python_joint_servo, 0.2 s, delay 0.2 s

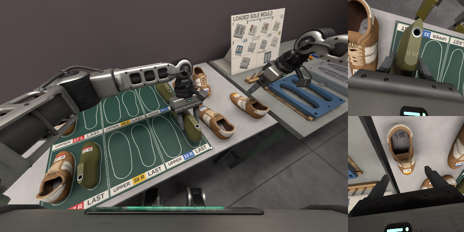R joints 96 62 -103 84 -84 69 -10, 521 -365 113, 21 13 -97, -51 86 0, 96. L joints 74 7 -85 77 -79 87 -87, 374 -61 58, -41 -19 -89, -42 91 0, 57. Torso joints 363. Base. Head 0 53. Camera 115 0 448, 61 0 -80, 0 -100 0
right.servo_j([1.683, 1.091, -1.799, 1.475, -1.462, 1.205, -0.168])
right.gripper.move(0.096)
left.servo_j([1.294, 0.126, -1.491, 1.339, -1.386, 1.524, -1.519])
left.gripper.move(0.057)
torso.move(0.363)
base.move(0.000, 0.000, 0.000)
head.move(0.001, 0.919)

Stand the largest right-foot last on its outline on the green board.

right.servo_j([1.540, 1.059, -1.822, 1.429, -1.499, 1.051, -0.184])
left.servo_j([1.257, 0.117, -1.517, 1.311, -1.418, 1.490, -1.547])
left.gripper.move(0.047)
